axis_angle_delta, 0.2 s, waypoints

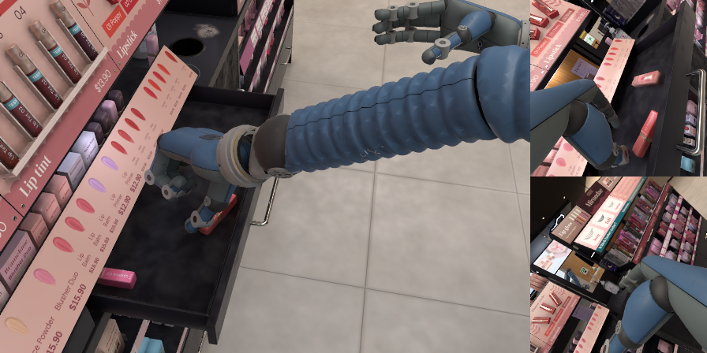R 610 -425 199, 85 51 -6, 51 -85 -12, 154, tips 26 -17 196, 37 167 199, 7 168 200, -22 168 194. L 968 -27 47, 36 18 -91, -72 68 -15, 27, tips 26 -37 198, 28 -112 200, 11 -70 120, -19 -64 107. Camera 704 556 773, 13 -68 -72, -98 -20 0

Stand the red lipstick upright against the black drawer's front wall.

right position: 0.0 0.0 0.0; rotation: -0.62 0.47 -0.63 0.1
left position: -0.6 0.4 0.8; rotation: -0.92 -0.37 0.12 7.7; gripper: 1.8; thumb: 0.0 -0.7 0.0; index: 0.0 0.5 0.0; middle: 0.0 0.1 0.0; ring: 0.0 0.0 0.0
